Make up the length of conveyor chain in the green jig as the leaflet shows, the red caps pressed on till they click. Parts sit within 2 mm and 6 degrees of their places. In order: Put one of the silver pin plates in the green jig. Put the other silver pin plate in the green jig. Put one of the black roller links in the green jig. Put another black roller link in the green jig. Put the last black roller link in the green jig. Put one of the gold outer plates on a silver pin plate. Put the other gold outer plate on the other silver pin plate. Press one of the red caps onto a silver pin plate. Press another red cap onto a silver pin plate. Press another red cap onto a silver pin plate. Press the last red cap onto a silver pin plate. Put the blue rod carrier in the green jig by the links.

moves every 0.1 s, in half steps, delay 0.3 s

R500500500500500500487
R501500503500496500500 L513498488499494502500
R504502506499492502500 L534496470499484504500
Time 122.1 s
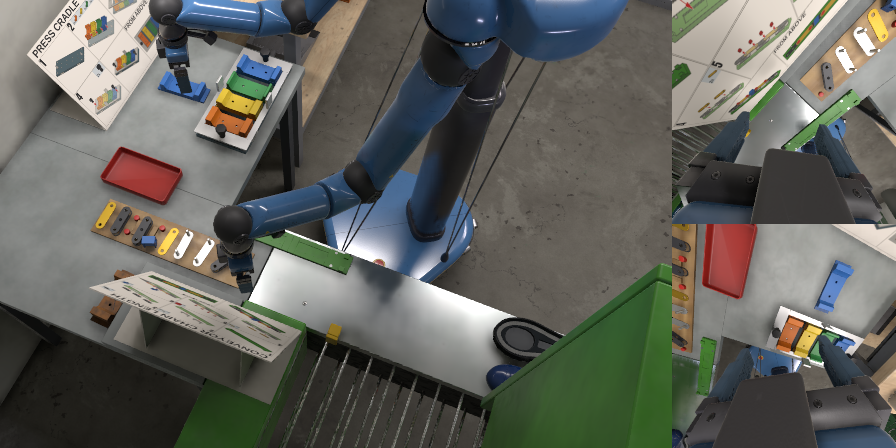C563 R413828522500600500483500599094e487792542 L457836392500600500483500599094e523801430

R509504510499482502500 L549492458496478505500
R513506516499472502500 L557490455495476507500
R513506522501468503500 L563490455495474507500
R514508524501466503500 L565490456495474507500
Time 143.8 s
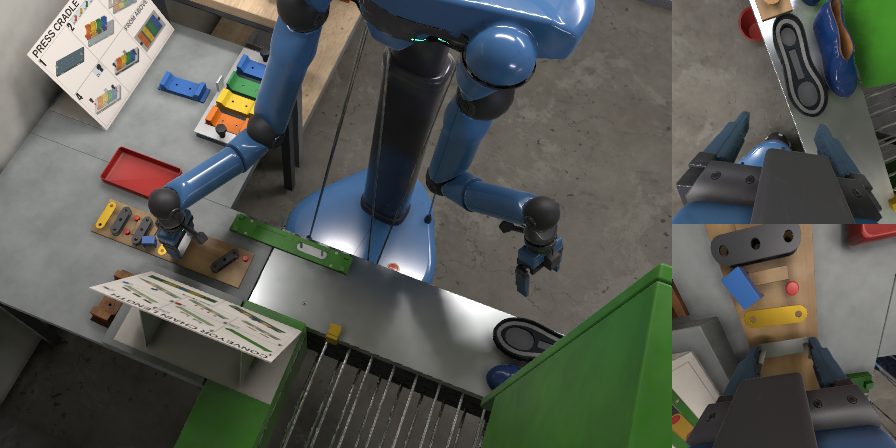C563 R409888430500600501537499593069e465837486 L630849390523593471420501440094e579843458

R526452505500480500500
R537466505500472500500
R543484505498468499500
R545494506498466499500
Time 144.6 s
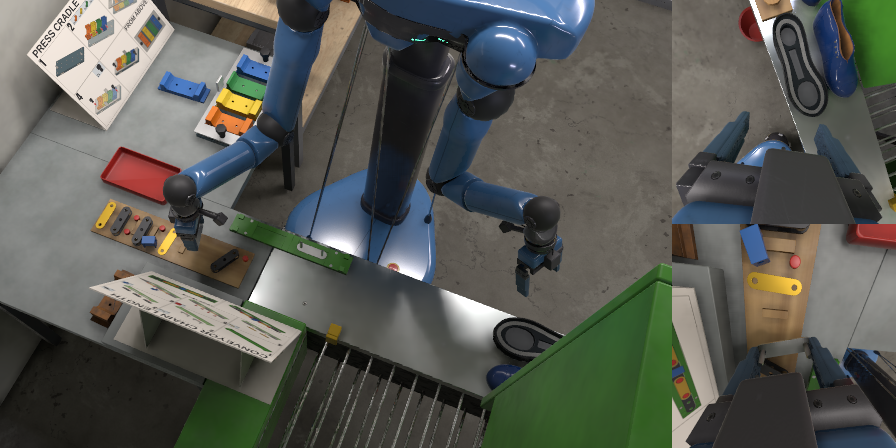C563 R421877432499600498507502600069e471839490 L630849390523593471420501440094e579843458

R545500506497464501500
R547500506499464502500
R547498506499466502500
R545498506497466501500
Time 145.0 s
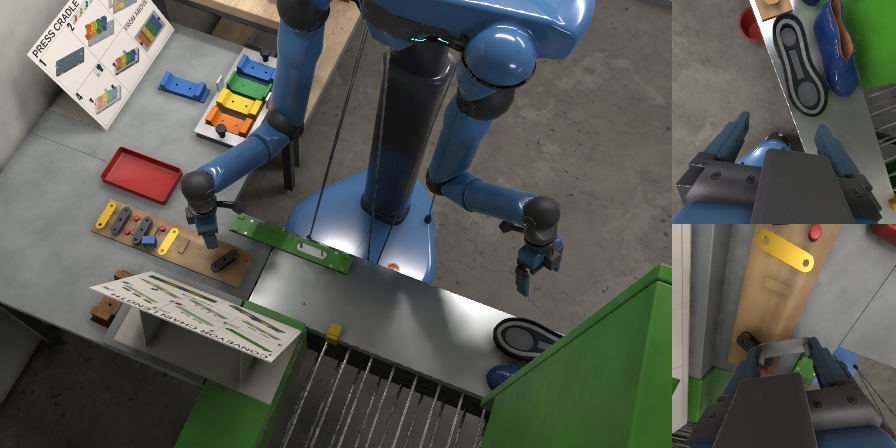C563 R431877433500600496479504598069e477841495 L630849390523593471420501440094e579843458

R545500506497466501500
R545500506497464501500
R544500508497464501500
R544500508499466504500
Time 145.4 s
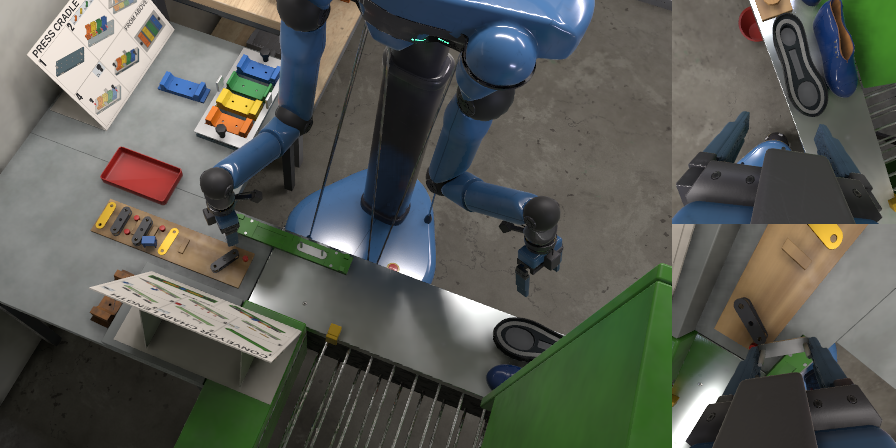C563 R441877435499600494454505588069e483843501 L630849390523593471420501440094e579843458

R545498506499466504500
R545498506497464501500
R547500506497464501500
R545502506497466503500
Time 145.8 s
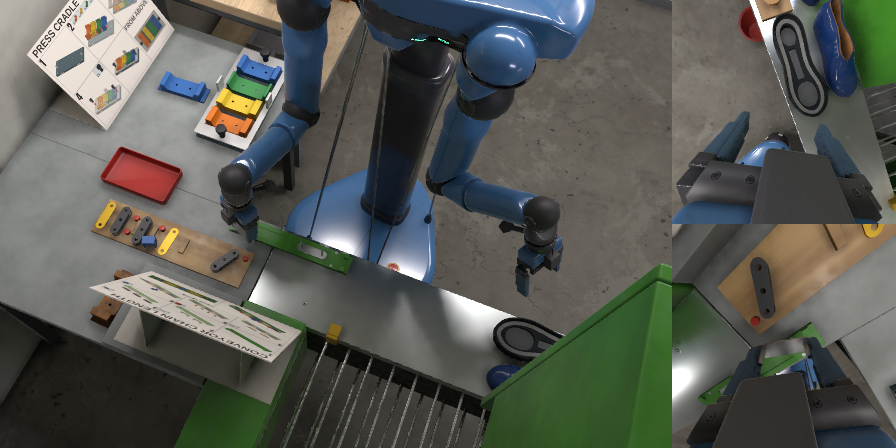C563 R451877436498600493431504572069e488843507 L630849390523593471420501440094e579843458

R542508507499466504500
R540526506499470502500
R533540504499476502500
R518542502499486502500
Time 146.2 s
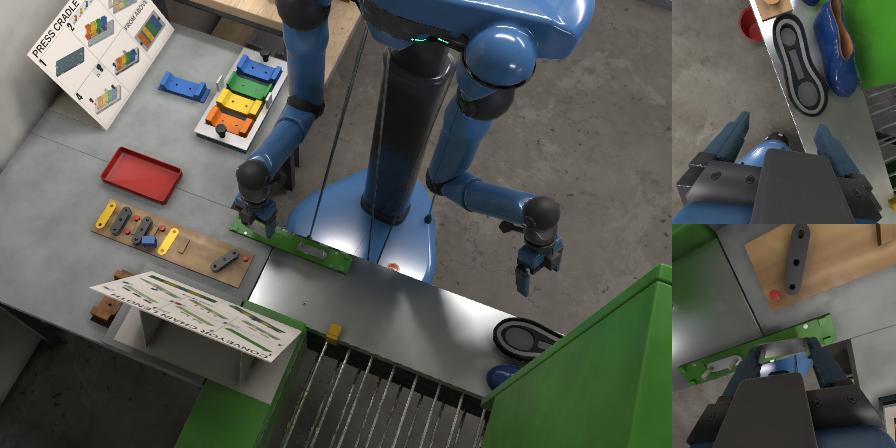C563 R461878437498600490414503551069e491844513 L630849390523593471420501440094e579843458

R504534501
R499518502
R500504500
hold
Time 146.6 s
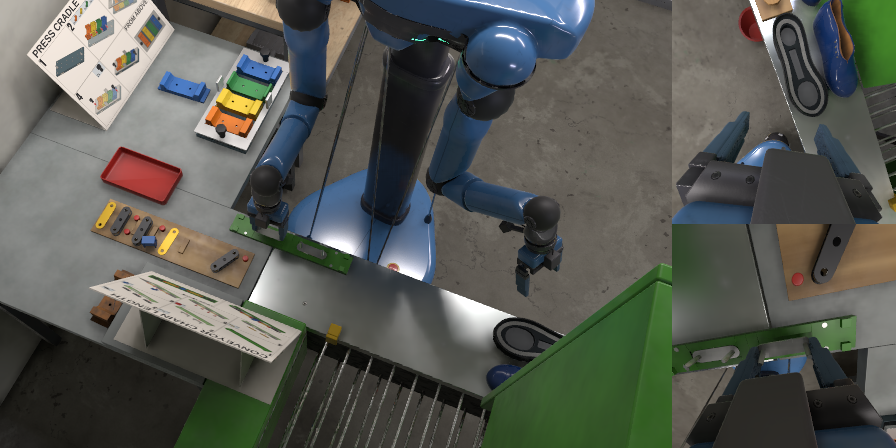C563 R467886438498599490407502537069e492843518 L630849390523593471420500440094e579843458

R500500500
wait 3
R500504500
R499508502498500499500
R499508502
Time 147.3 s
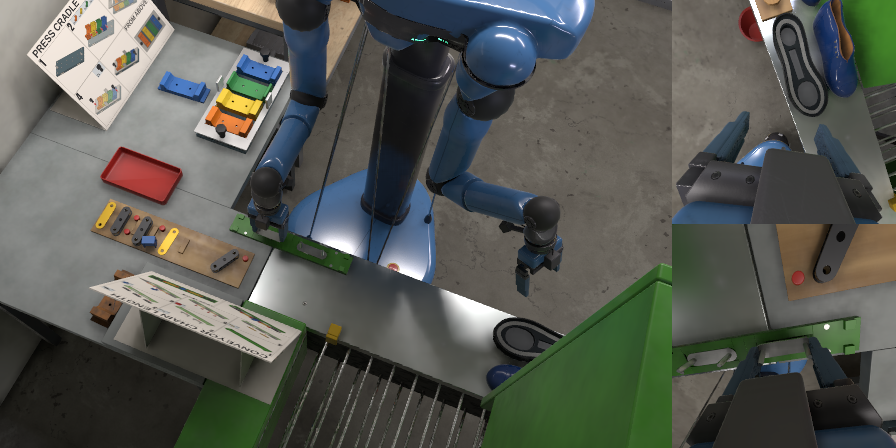C563 R467888438498599490407502537069e493843519 L630849390523593471420500440094e579843458

R500506500
R499504502
R497502503
R496502505503500499500
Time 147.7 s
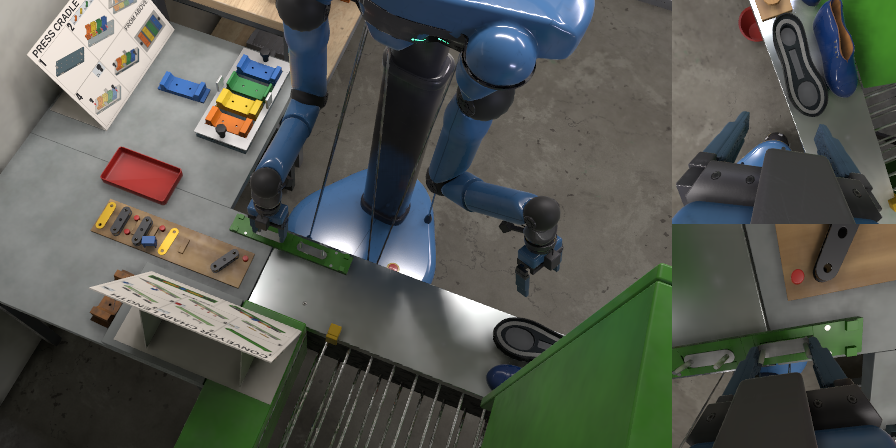C563 R467889438499599489407503537069e493843520 L630849390523593471420500440094e579843458

R499502504504500500500
R499504504509500499500
R499504502513500499500
R500504500513500499500
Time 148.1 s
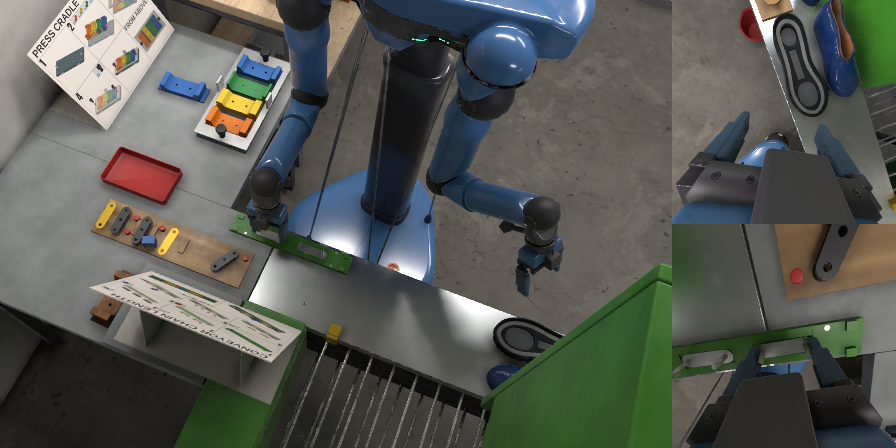C563 R466890439499599490407503537069e493843520 L630849390523593471420500440094e579843458

R500504500509500499500
R499502502504500500500
hold
hold
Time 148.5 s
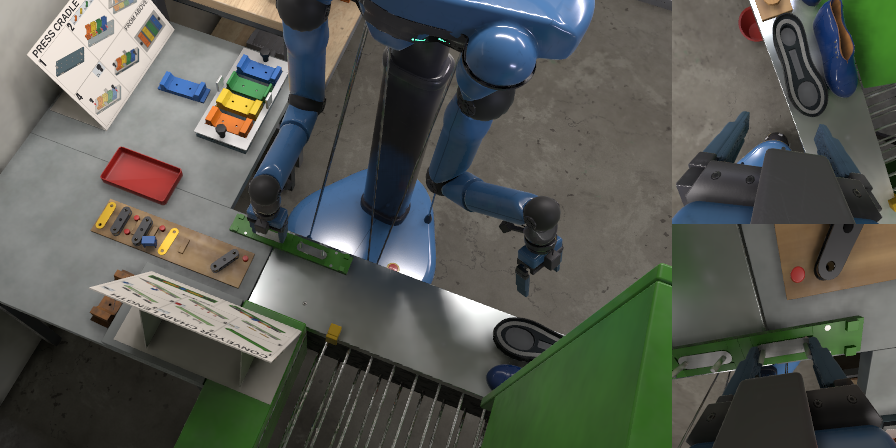C563 R466890439500600498407500537069e491843515 L630849390523593471420500440094e579843458

R499502502500500500512
hold
hold
hold
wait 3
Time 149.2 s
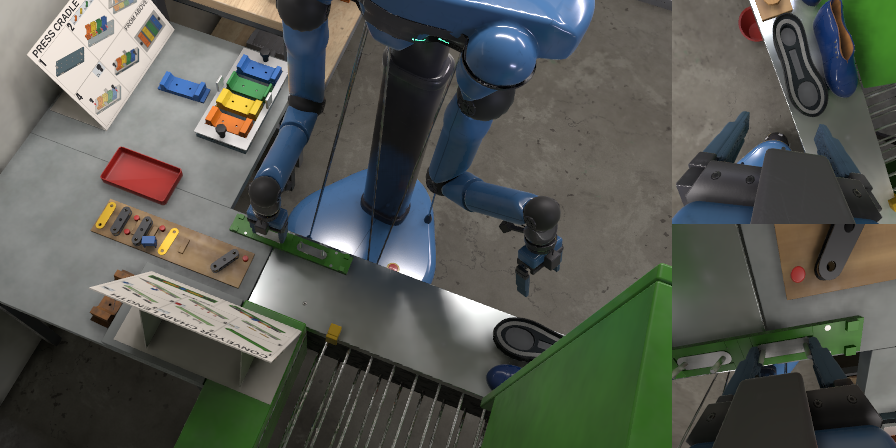C563 R466890439499600499407500537072e491843514 L630849390523593471420500440094e579843458

hold
R500486500
R498470499
R497454497501502498500
R492444493500504500460
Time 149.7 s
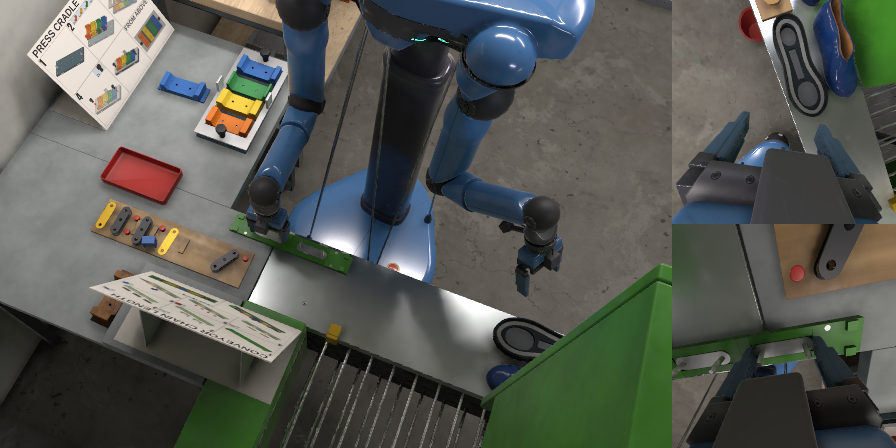C563 R466890439499600499407500537081e491843515 L630849390523593471420500440094e579843458

R471454481497514501460
R450472467496524500460
R442486460497530501460
R439496458500532500471
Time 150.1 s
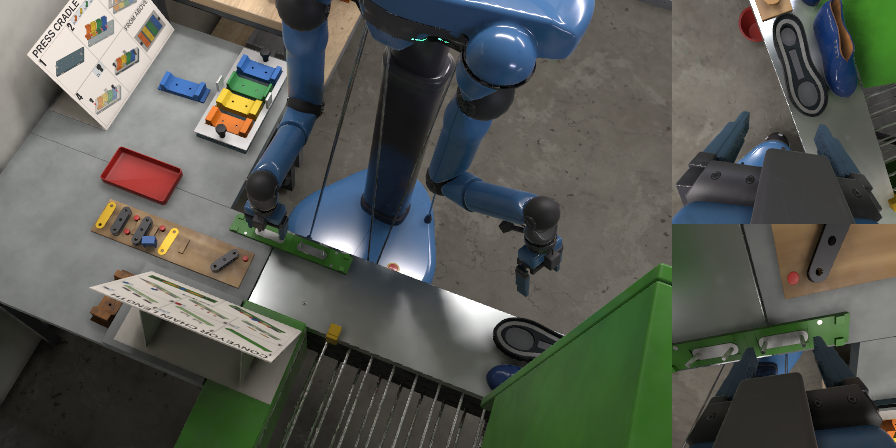C563 R465881438500600499408500539081e490844512 L630849390523593471420500440094e579843458

R439500458503532499500
R439500458504532500500
R440502461503530499500
R447506464501528498500
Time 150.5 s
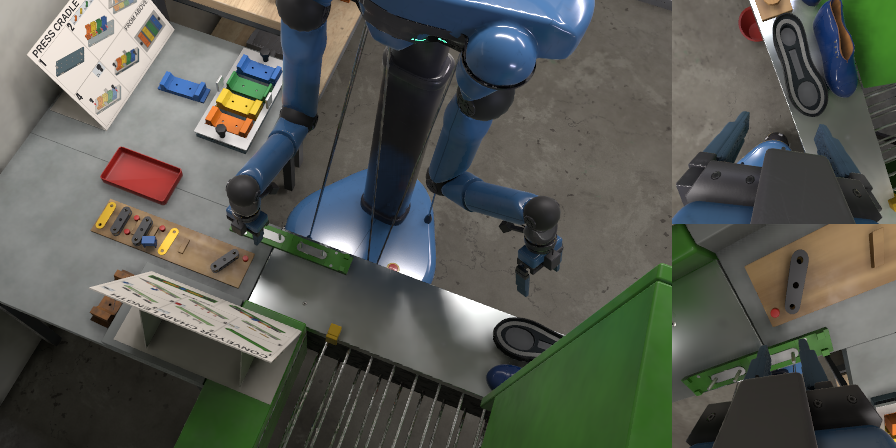C563 R453877430499600497418501558034e485843501 L630849390523593471420500440094e579843458

R464512476500520500500
R481514489
R493510495499504502500
R497504497
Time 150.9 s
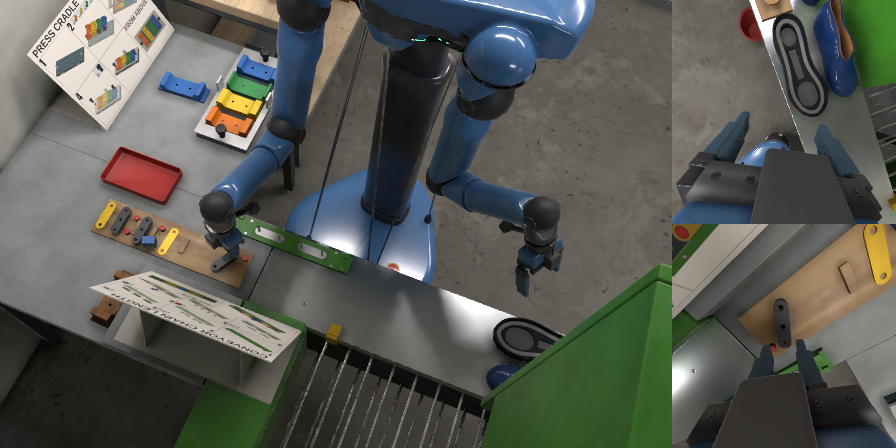C563 R440878421501600500434500575034e477840488 L630849390523593471420500440094e579843458

R499502497500500500500
hold
R500500500
hold
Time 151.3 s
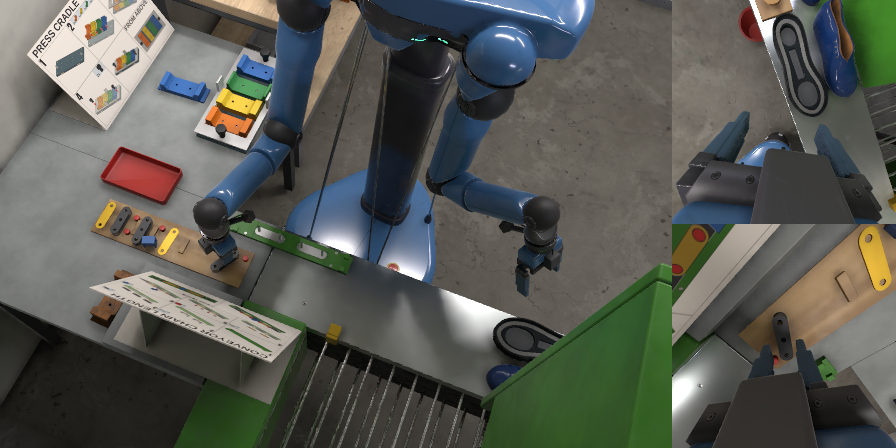C563 R437880419500600500438500578034e476839487 L630849390523593471420500440094e579843458

hold
R502510501
R502524501
R500538500
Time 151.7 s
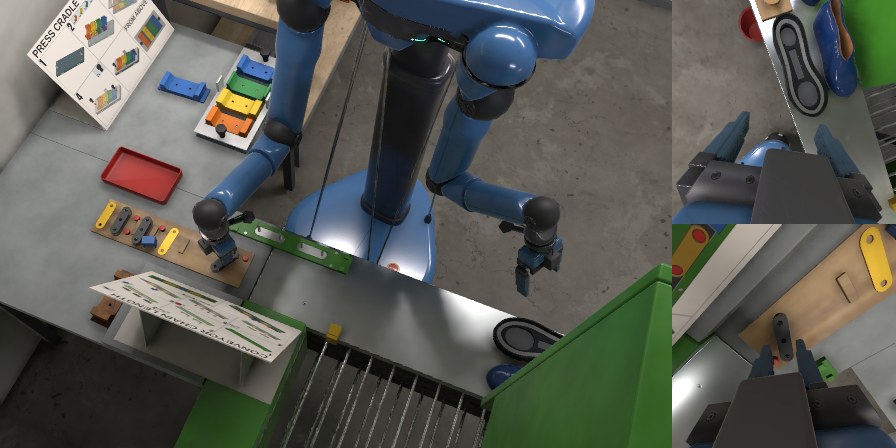C563 R437881419500600500437500578034e476839487 L630849390523593471420501440094e579843458

R500546500
R500540500
R500526500
R500512500
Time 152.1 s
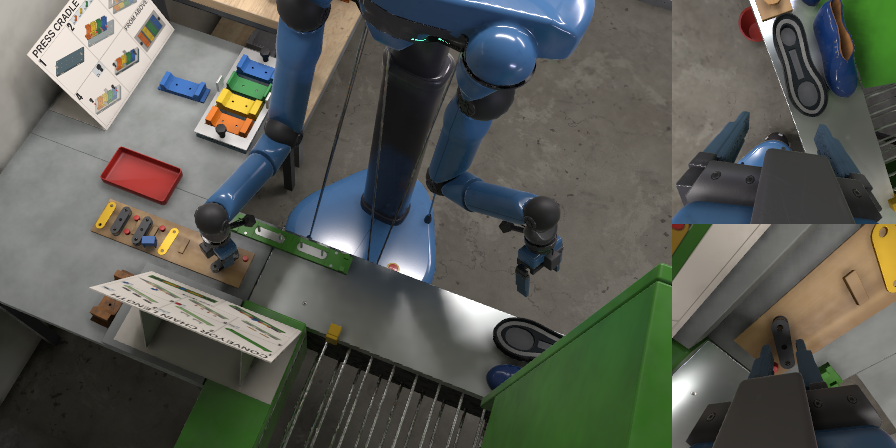C563 R437887419500600500437500578034e477840487 L630849390523593471420500440094e579843458

hold
hold
R500498500500500500466
hold
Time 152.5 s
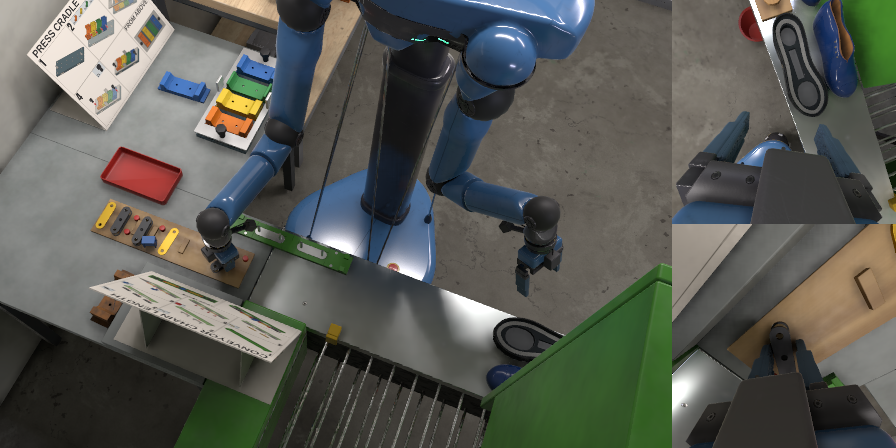C563 R438892419500600500437500578034e477840488 L630849390523593471420500440094e579843458

hold
hold
hold
hold
R500484500
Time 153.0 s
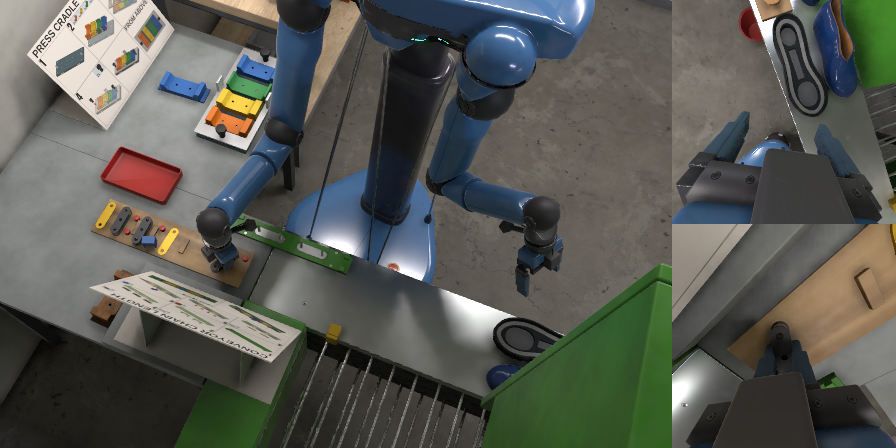C563 R437892419500600500437500578024e477840488 L630849390523593471420500440094e579843458

R502468501500502500500
R513450505500508500500
R526442510500516500500
R538456514500526500500
R546476515500532500500
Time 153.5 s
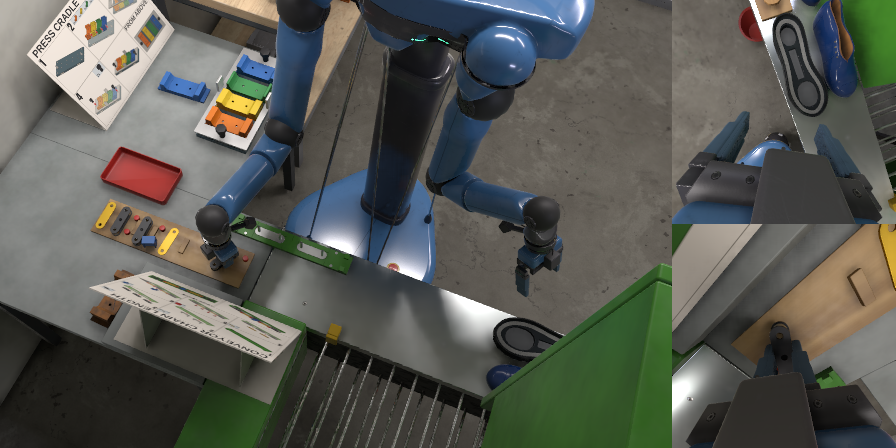C563 R438887419500600500439500579024e477840488 L630849390523593471420501440094e579843458

R548490513500534500500
R548496515501534498500
R548498515501534498500
R549500516500534500500
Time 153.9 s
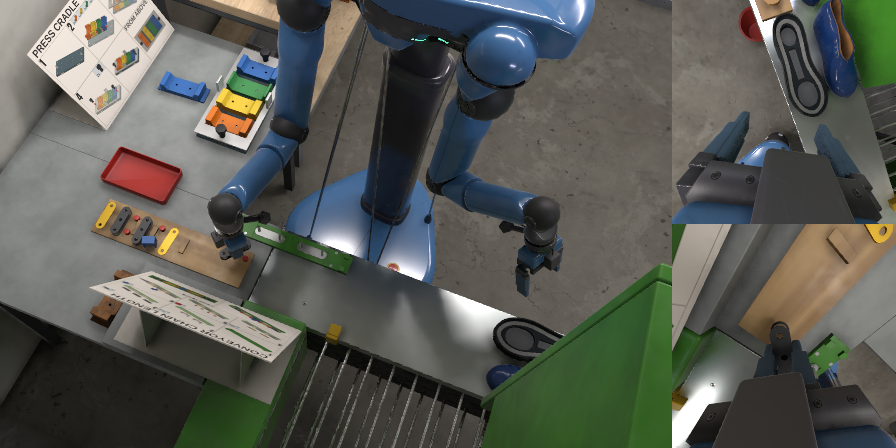C563 R447879422499600500456500590024e480841491 L630849390523593471420501440094e579843458

R549500516500534500500
R549498516500534500500
R549498516500534500500
R548500515498534499500
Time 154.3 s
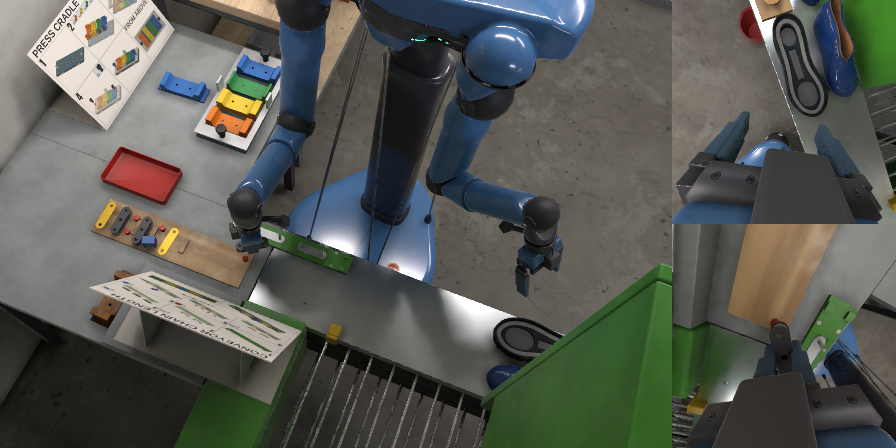C563 R458879425499600500482500598024e484842497 L630849390523593471420501440094e579843458

R548500515498534499500
R548500515499534497500
R548502515501534498500
R546506515503532499500
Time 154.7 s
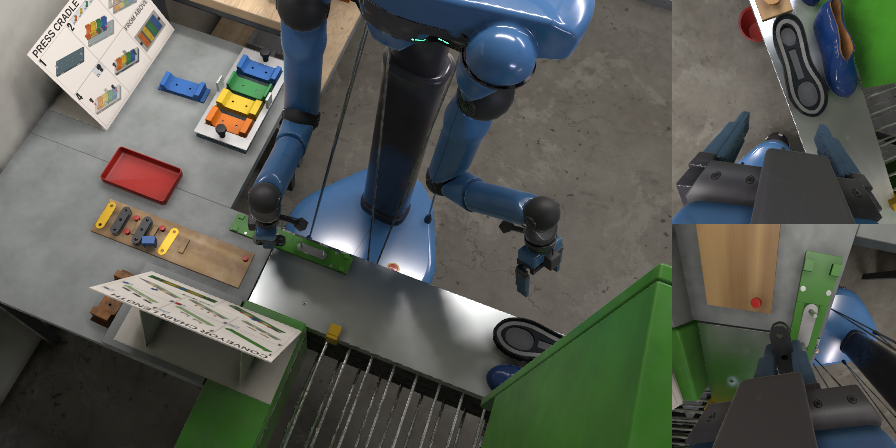C563 R469879429499600499508501600024e488843503 L630849390523593471420501440094e579843458

R536512511503524499500
R523516506500514500500
R509512503498508499500
R502504501
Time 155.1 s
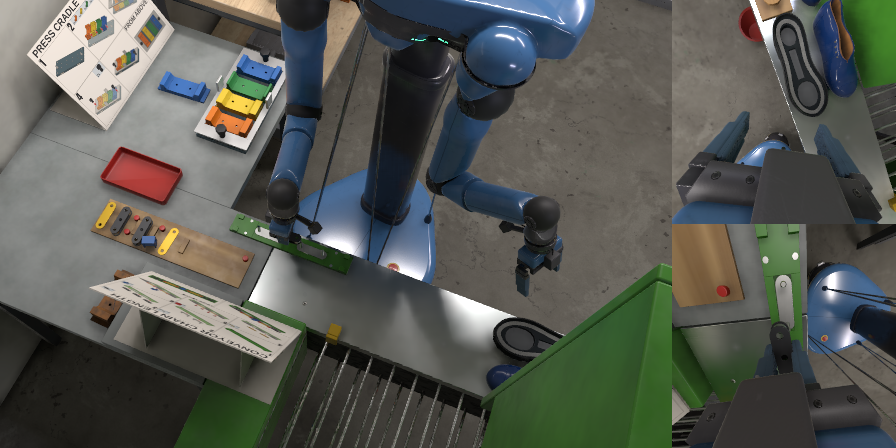C563 R479880432500600500533500595024e489844508 L630849390523593471420501440094e579843458

hold
hold
hold
hold
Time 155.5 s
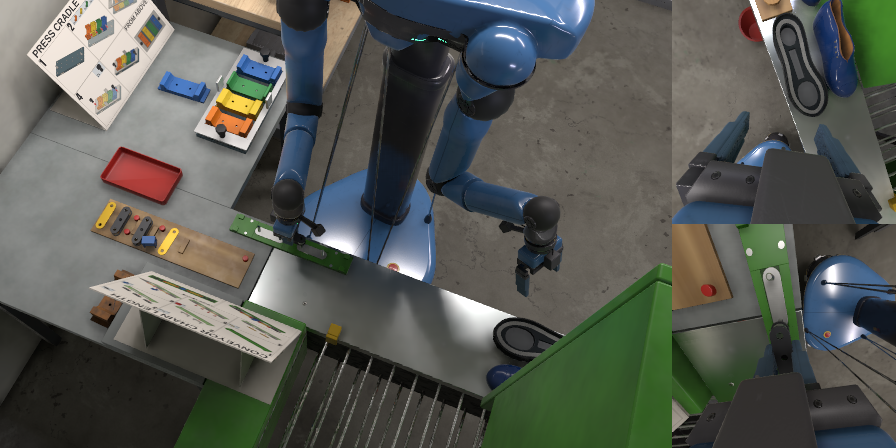C563 R481882433500600500537500593024e490844510 L630849390523593471420500440094e579843458

hold
R500502500502500501500
R499506502
R499508502
R500510500
R500516500
R500522500
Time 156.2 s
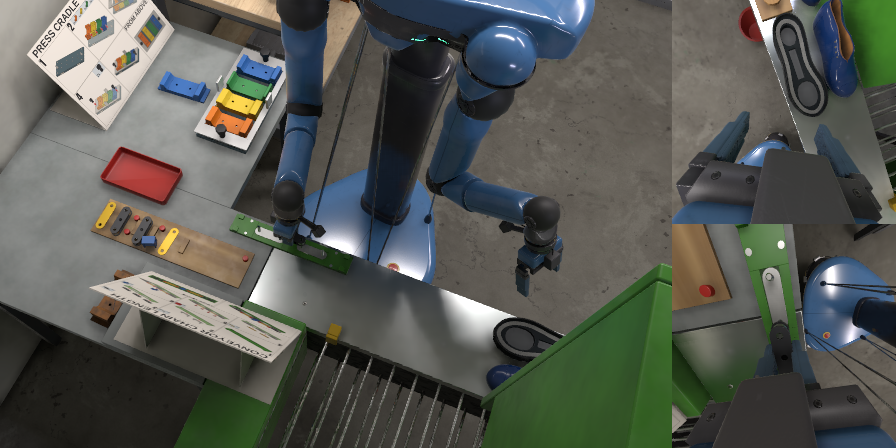C563 R481883433500600501537500593024e490844510 L630849390523593471420501440094e579843458

R500524500
R500522500
R500516500
R500510500
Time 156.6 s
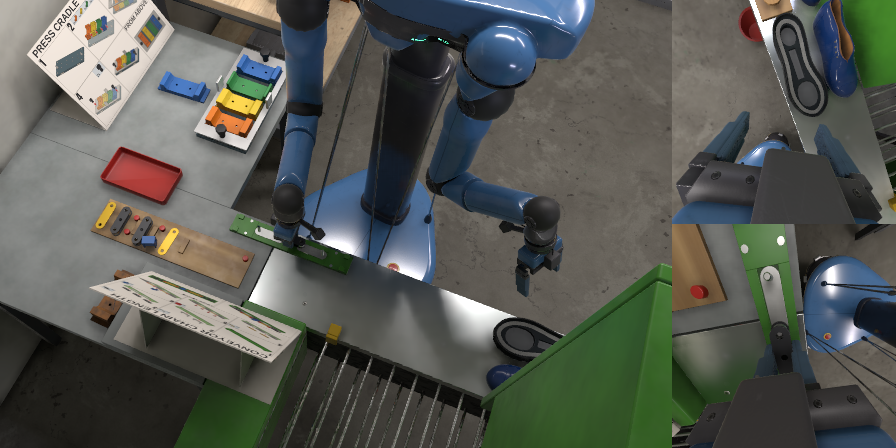C563 R481888433500600501537500593024e490844510 L630849390523593471420500440094e579843458

hold
hold
hold
R500502500500500500510
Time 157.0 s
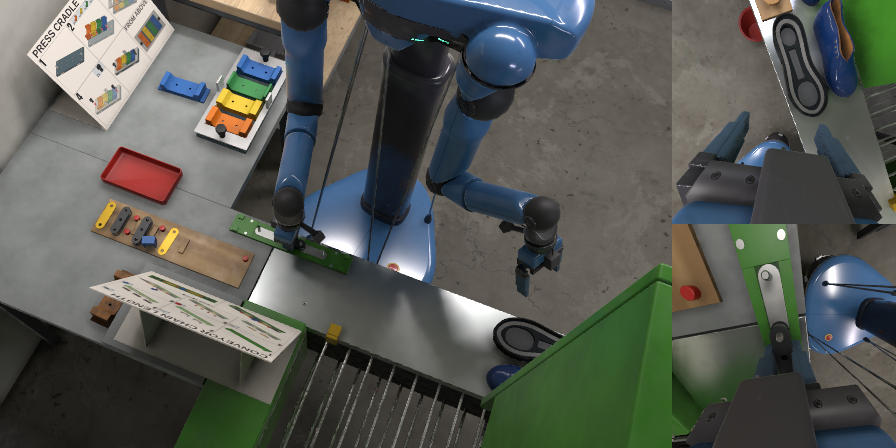C563 R481891433500600500537500593024e490844511 L630849390523593471420500440094e579843458

hold
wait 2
R500500500
hold
hold
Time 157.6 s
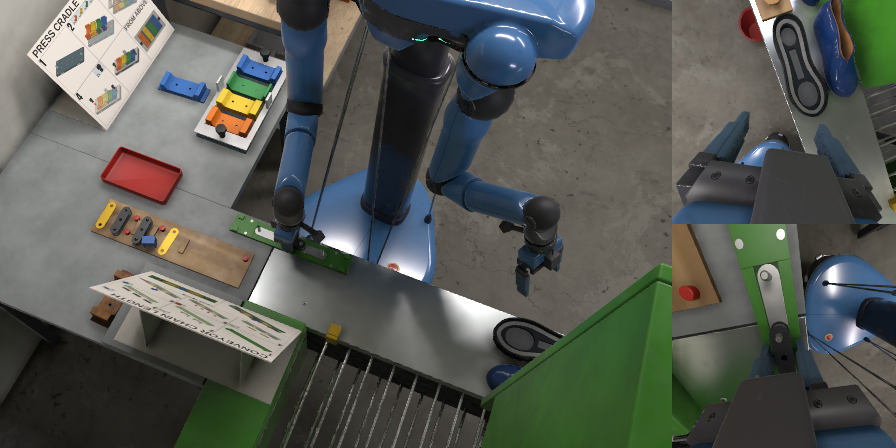C563 R481891433500600500538500593034e490844511 L630849390523593471420500440094e579843458

hold
R500482500
R500464500
R494448500500502500500
R485440501497506501495
R460454504496518500500
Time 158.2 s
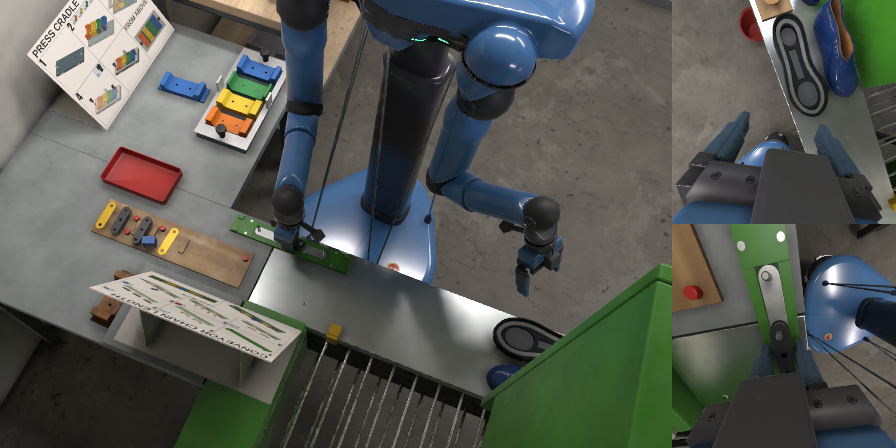C563 R481888433500600500538500593034e490844511 L630849390523593471420500440094e579843458

R436474506496530500500
R423488506497534501500
R421496507499536502500
R421500507500536500500
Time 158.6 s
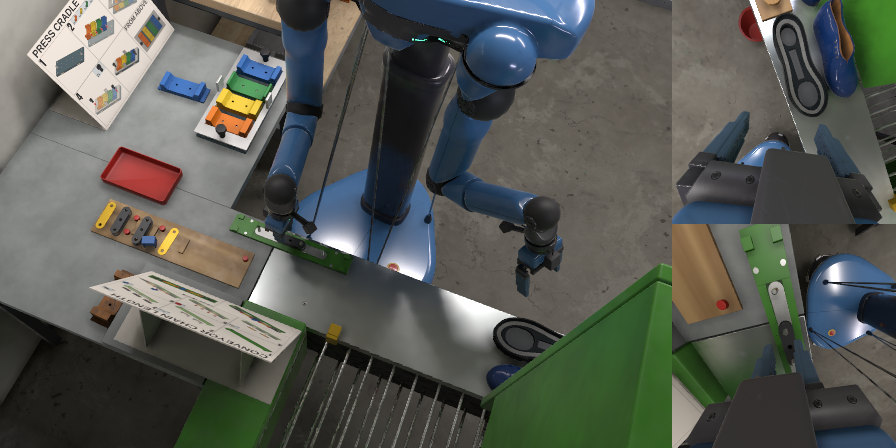C563 R474878433499600498547502588029e490844510 L630849390523593471420500440094e579843458

R423500508500534500500
R422500510502536501500
R423500508502536501500
R423502508502536501500
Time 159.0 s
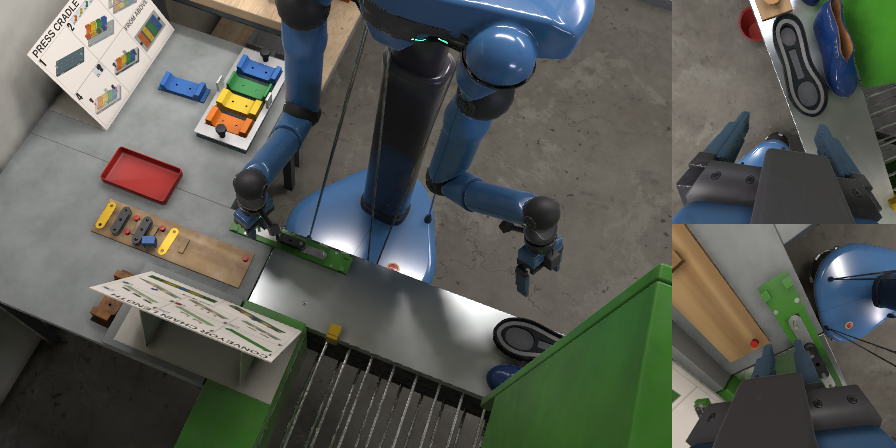C563 R457877435499600497569503573029e488843507 L630849390523593471420500440094e579843458

R421500507502534501500
R423498508502534501500
R422500510503536499500
R423500508501536498500
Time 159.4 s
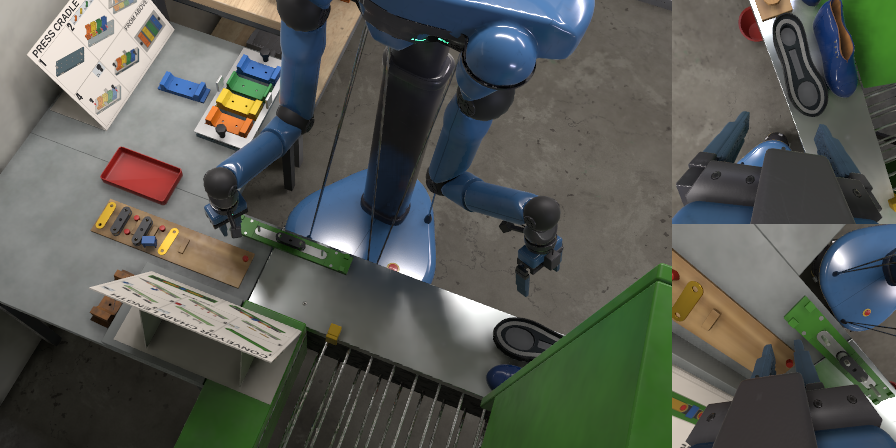C563 R439877437499600498586502551029e484843501 L630849390523593471420500440094e579843458

R424498508500534500500
R424500508502534501500
R423500508502534501500
R423498508500534500500
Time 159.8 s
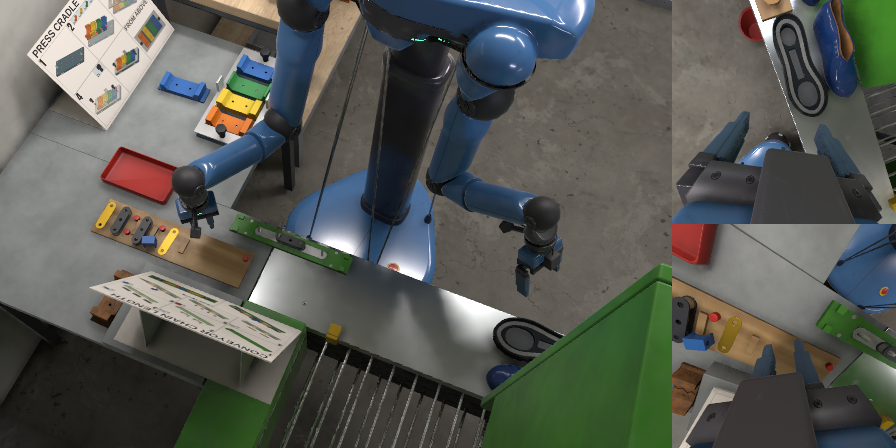C563 R422877438500600500597500526029e476841495 L630849390523593471420500440094e579843458

R423498508499536502500
R423500508499536502500
R423500508500534500500
R423502508500534500500
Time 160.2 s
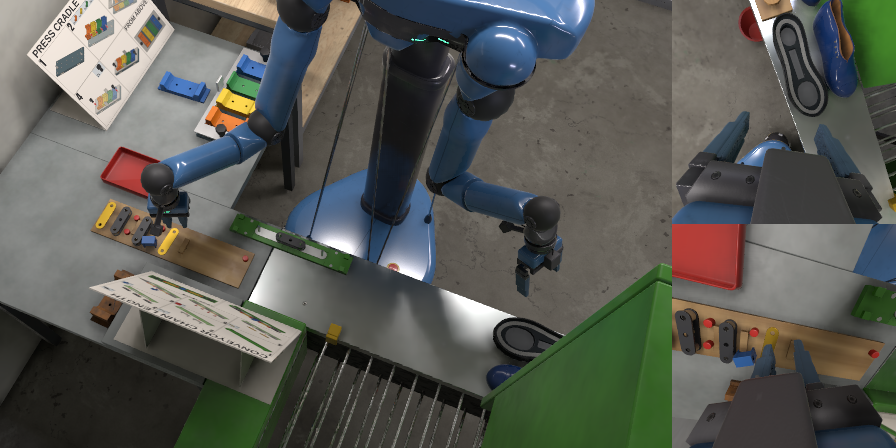C563 R405877440501600500600499499029e465838490 L630849390523593471420500440094e579843458

R430504506499532502500
R451510505499522502500
R475514504501512503500
R491512501
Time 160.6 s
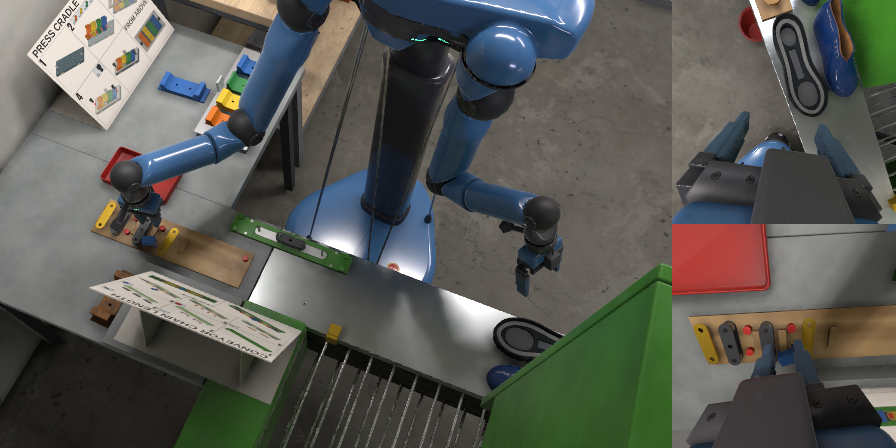C563 R387878442501600500596499472029e454832486 L630849390523593471420500440094e579843458

R496504500500502500500
R496502500
hold
hold
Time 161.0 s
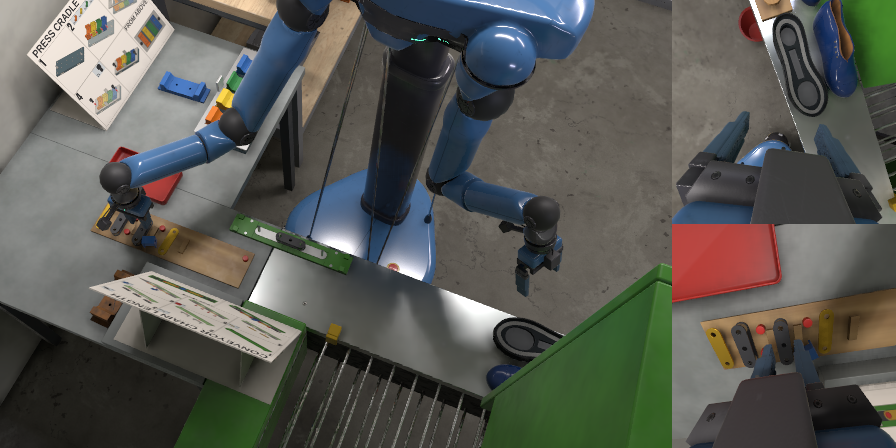C563 R382880442500600500593500464029e449830485 L630849390523593471420500440094e579843458

hold
R500510500
R498524499
R498538499
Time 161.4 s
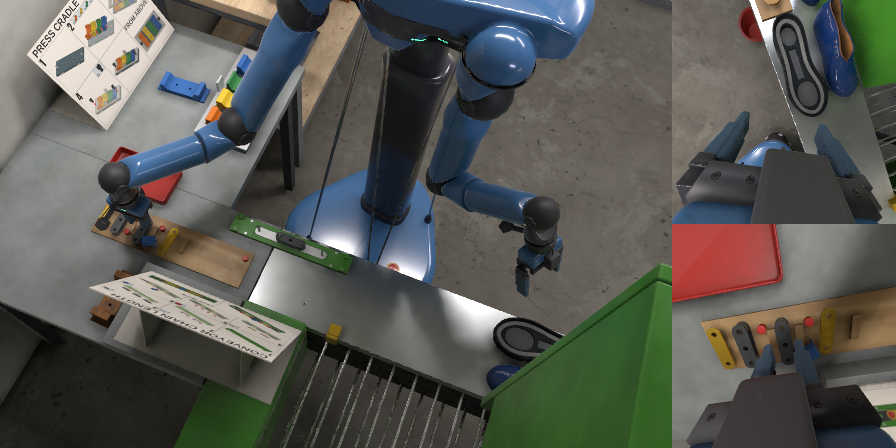C563 R381881442501600500593500464029e449829485 L630849390523593471420501440094e579843458

R498544499499502502500
R500538500
R502526501
R500512500
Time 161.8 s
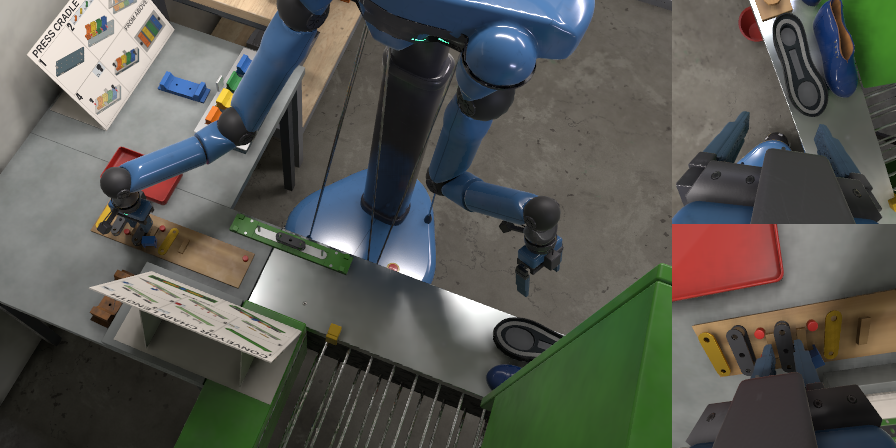C563 R381887442500600500593500463029e448829485 L630849390523593471420500440094e579843458

R502510501
hold
hold
R502504501
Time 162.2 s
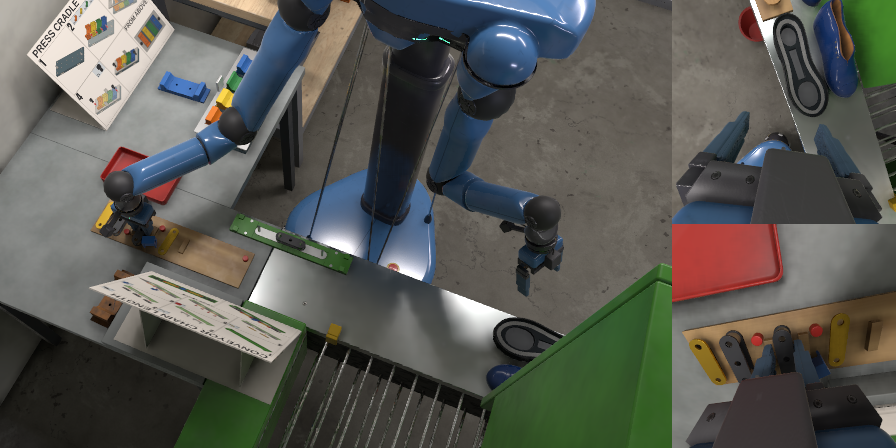C563 R381891442500600500593500463028e448829485 L631849390523593471420500440094e579843458

R500498500
hold
hold
hold
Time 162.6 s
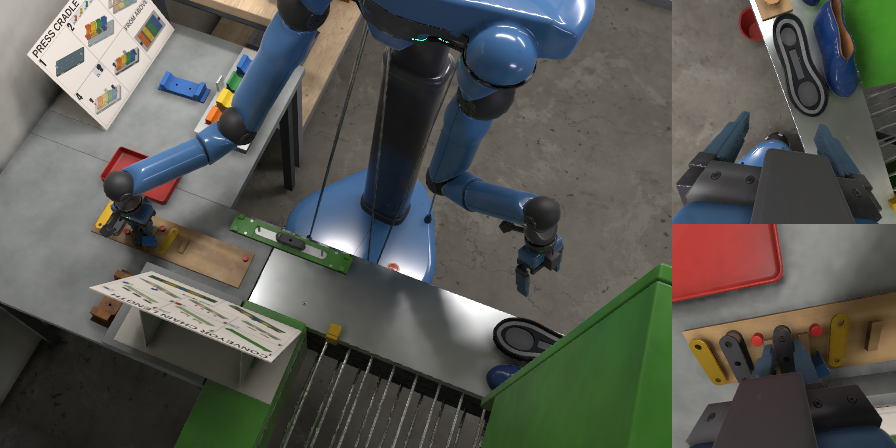C563 R381891442500600500593500463028e449829485 L630849390523593471420500440094e579843458

hold
R500498500
R500498500500500500471
hold
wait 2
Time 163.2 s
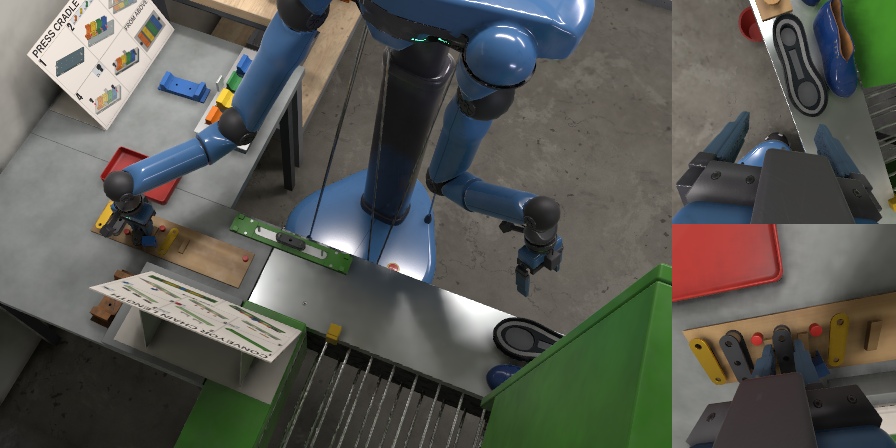C563 R381890442500600500593500463029e449830485 L630849390523593471420500440094e579843458

R500500500
hold
hold
hold
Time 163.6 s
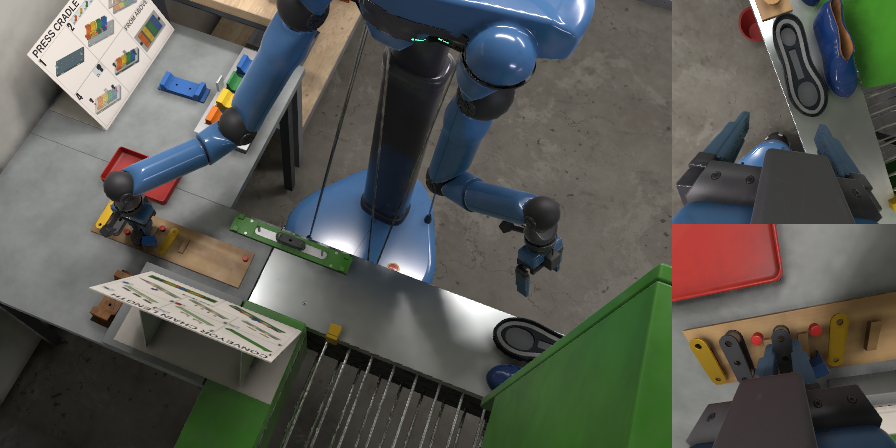C563 R381890442500600500593500463024e449830485 L630849390523593471420500440094e579843458

R500484500
R502466501500498500500
R511448498500494500500
R529438496500490500500
R559454490500480500500
R586480487501470498500
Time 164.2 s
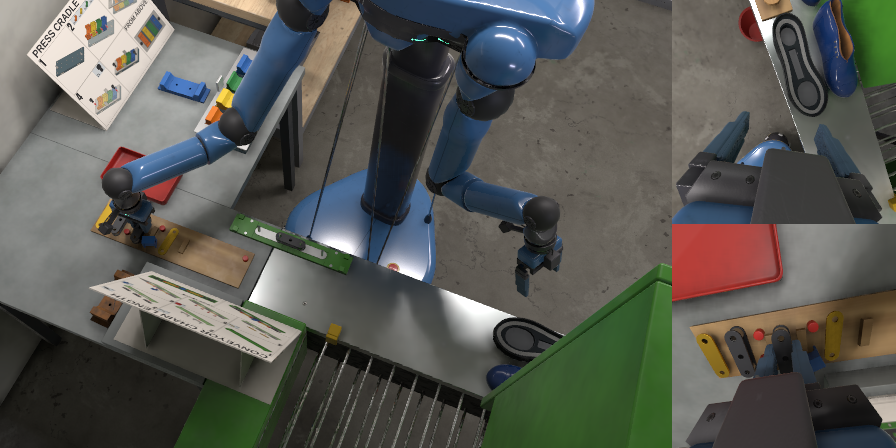C563 R382885442500600500593500464024e449830485 L630849390523593471420501440094e579843458

R597494485501466498500
R600498483501466498500
R602500484501464498500
R602500484500464500500
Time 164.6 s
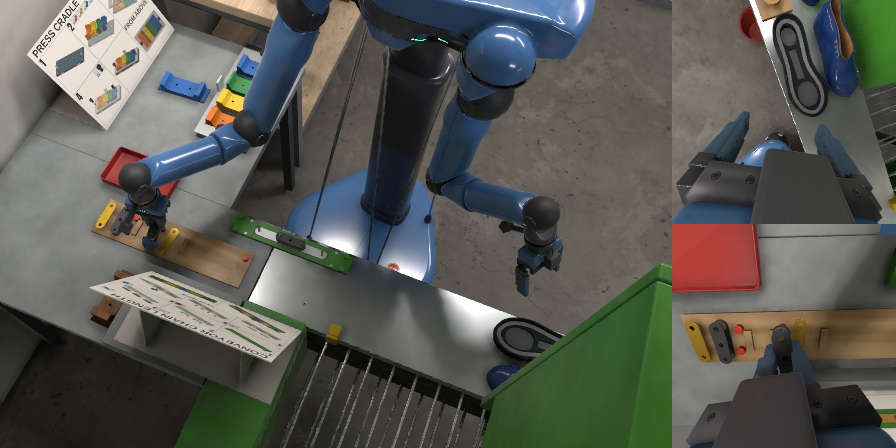C563 R396877440499600500598500481024e457834487 L630849390523593471420501440094e579843458

R602500484500464500500
R600502483501464498500
R598502483498466499500
R598500483497466501500
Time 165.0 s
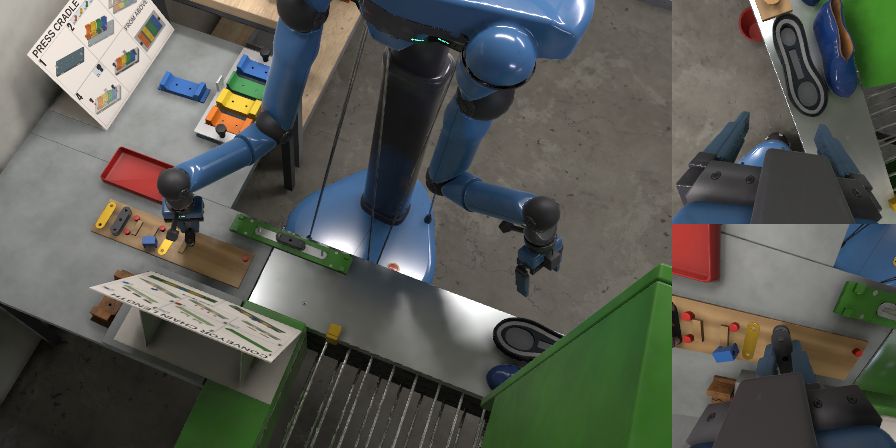C563 R418877436499600500600501508024e471839491 L630849390523593471420501440094e579843458

R600500483498464499500
R600500483498464499500
R600500483498466499500
R600500483498466499500
